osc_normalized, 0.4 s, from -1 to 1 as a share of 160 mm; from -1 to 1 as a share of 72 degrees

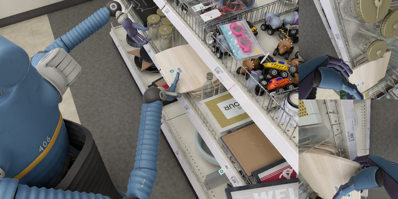R 363 628 87, 9 100 1, -1 2 -100, 71, tips 15 2 143, 23 95 142, 6 82 142, -11 83 137. L 122 833 167, 95 -30 5, -4 2 100, 55, tips 15 -7 144, 23 -77 142, 6 -76 142, -10 -78 138. Camera 708 -299 1106, -32 57 -76, 92 39 -10

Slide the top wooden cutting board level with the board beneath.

[-0.274, -0.170, 0.004, 0.004, 0.002, 0.000, -0.12, 0.000, 0.000, 0.000, 0.000, -0.102, 0.001, 0.000, 0.000, 0.000, 0.000, 0.000, 0.000, 0.001, -0.001, 0.001, 0.000, 0.000, 0.000, 0.06, 0.000, 0.000, 0.000, 0.000, 0.000, 0.000, 0.000, 0.000, 0.000, 0.000, 0.000, 0.000]
